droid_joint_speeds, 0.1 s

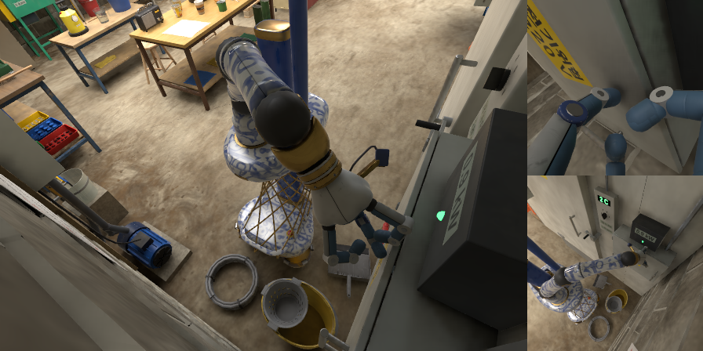R joints -38 35 16 51 15 58 12, 462 556 1290, 11 68 -73, 81 36 46, 11, tips 0 -2 147, 17 10 109, -16 10 109. Torso joints 591. Camera 674 544 1708, -48 -42 -77, -53 84 -13

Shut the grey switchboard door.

[0.17, -0.39, 0.01, 0.50, 0.02, 0.01, -0.10, 0.93, 0.000, 0.000, 0.000, 0.000, 0.000, 0.000, 0.000, 0.000, 0.000, 0.001]
